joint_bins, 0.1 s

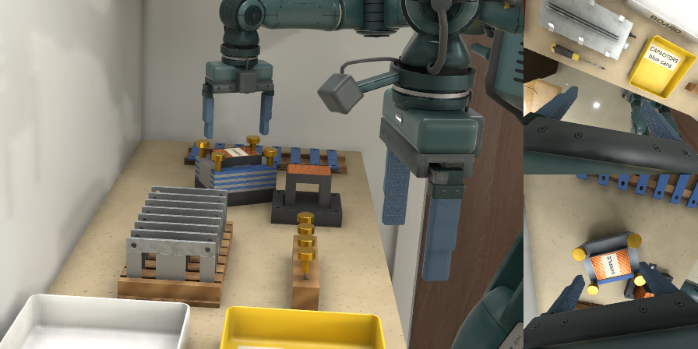R joints 64 64 -64 96 79 -93 104, 463 -377 128, 0 -1 -100, -97 -26 0, 96. L joints -23 110 25 100 108 -87 18, 403 440 264, 0 0 -100, 0 -100 0, 110. Torso joints 426. Base. Camera 646 1118 553, -15 -94 -32, -99 14 5

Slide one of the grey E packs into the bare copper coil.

128 128 128 128 128 129 128 221 128 128 128 128 128 128 128 255 128 128 128 128
